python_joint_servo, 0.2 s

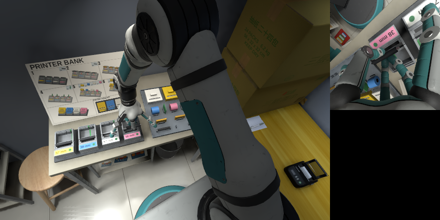R joints -5 48 104 5 41 14, 521 51 85, -21 3 -98, 95 -22 -21, 10, tips 0 -14 147, 97 -32 141, 7 10 147, -7 10 147, -98 -31 141. Torso joints 842. Base. Camera 148 174 815, 44 -34 -83, -49 -87 10
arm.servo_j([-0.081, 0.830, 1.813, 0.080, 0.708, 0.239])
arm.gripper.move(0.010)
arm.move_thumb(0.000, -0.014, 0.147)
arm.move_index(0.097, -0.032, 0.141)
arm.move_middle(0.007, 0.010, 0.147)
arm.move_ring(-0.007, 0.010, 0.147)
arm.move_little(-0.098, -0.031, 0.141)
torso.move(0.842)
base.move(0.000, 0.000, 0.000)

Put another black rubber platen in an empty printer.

arm.servo_j([-0.159, 0.887, 1.700, 0.129, 0.799, 0.280])
arm.gripper.move(0.000)
arm.move_thumb(0.000, -0.009, 0.144)
arm.move_middle(0.004, 0.006, 0.145)
arm.move_ring(-0.004, 0.006, 0.145)
arm.move_little(-0.098, -0.032, 0.140)
